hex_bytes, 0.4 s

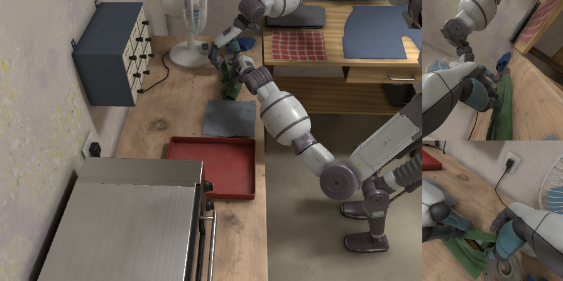R 21 982 1349, 1 100 -10, -99 0 -13, 51, tips 21 20 153, 30 91 155, 6 91 154. L 58 983 1257, -46 79 41, -7 43 -90, 0, tips 20 -44 154, 29 -60 154, 7 -56 152. Base. Camera 1855, -3 74 67, 100 4 0

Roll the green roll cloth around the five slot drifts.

8047EA805800800800B158008488007FF7AF8008017AF8008058017FF80180C7F9FFF800800800800800800800800800800800800
